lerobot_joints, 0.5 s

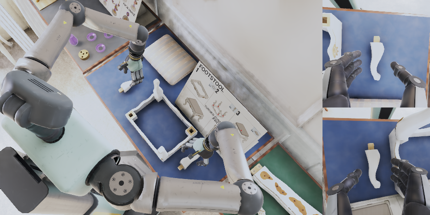R joints 82 56 -115 104 -63 12 56, 363 -272 82, -34 24 -91, 20 96 18, 71, tips 0 -45 145, 23 43 147, 0 44 147, -23 43 147. L joints 89 27 -124 82 -72 19 42, 463 231 87, -37 6 -93, 20 98 -1, 68, tips 0 44 144, 23 -43 147, 0 -42 146, -23 -42 146. Torso joints 824. Base. Camera 124 -416 1379, 23 30 -93, 67 -74 -7
{"right_j1.pos": 81.9, "right_j2.pos": 56.4, "right_j3.pos": -115.0, "right_j4.pos": 104.4, "right_j5.pos": -63.4, "right_j6.pos": 12.3, "right_j7.pos": 55.7, "right_grip.pos": 56, "right_thumb_x.pos": 0.0, "right_thumb_y.pos": -44.9, "right_thumb_z.pos": 145.0, "right_index_x.pos": 23.0, "right_index_y.pos": 42.5, "right_index_z.pos": 146.6, "right_middle_x.pos": 0.0, "right_middle_y.pos": 43.6, "right_middle_z.pos": 147.0, "right_ring_x.pos": -23.0, "right_ring_y.pos": 42.8, "right_ring_z.pos": 146.7, "left_j1.pos": 88.7, "left_j2.pos": 26.8, "left_j3.pos": -123.6, "left_j4.pos": 81.8, "left_j5.pos": -71.6, "left_j6.pos": 19.3, "left_j7.pos": 41.8, "left_grip.pos": 54, "left_thumb_x.pos": 0.0, "left_thumb_y.pos": 43.7, "left_thumb_z.pos": 144.5, "left_index_x.pos": 23.0, "left_index_y.pos": -43.1, "left_index_z.pos": 146.7, "left_middle_x.pos": 0.0, "left_middle_y.pos": -42.4, "left_middle_z.pos": 146.4, "left_ring_x.pos": -23.0, "left_ring_y.pos": -42.4, "left_ring_z.pos": 146.5, "t1.pos": 823.9, "forward.pos": 0.0, "left.pos": 0.0, "turn_left.pos": 0.0}

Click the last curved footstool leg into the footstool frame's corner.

{"right_j1.pos": 76.6, "right_j2.pos": 49.7, "right_j3.pos": -116.6, "right_j4.pos": 93.1, "right_j5.pos": -63.6, "right_j6.pos": 19.8, "right_j7.pos": 49.5, "right_grip.pos": 42, "right_thumb_x.pos": 0.0, "right_thumb_y.pos": -35.3, "right_thumb_z.pos": 145.0, "right_index_x.pos": 23.0, "right_index_y.pos": 34.3, "right_index_z.pos": 146.1, "right_middle_x.pos": 0.0, "right_middle_y.pos": 33.7, "right_middle_z.pos": 146.9, "right_ring_x.pos": -23.0, "right_ring_y.pos": 33.0, "right_ring_z.pos": 146.7, "left_j1.pos": 82.1, "left_j2.pos": 18.2, "left_j3.pos": -127.9, "left_j4.pos": 65.6, "left_j5.pos": -74.5, "left_j6.pos": 28.0, "left_j7.pos": 34.3, "left_grip.pos": 41, "left_thumb_x.pos": 0.0, "left_thumb_y.pos": 34.9, "left_thumb_z.pos": 144.5, "left_index_x.pos": 23.0, "left_index_y.pos": -34.2, "left_index_z.pos": 146.3, "left_middle_x.pos": 0.0, "left_middle_y.pos": -33.9, "left_middle_z.pos": 146.0, "left_ring_x.pos": -23.0, "left_ring_y.pos": -33.3, "left_ring_z.pos": 146.5, "t1.pos": 824.0, "forward.pos": 0.2, "left.pos": 0.0, "turn_left.pos": 0.0}
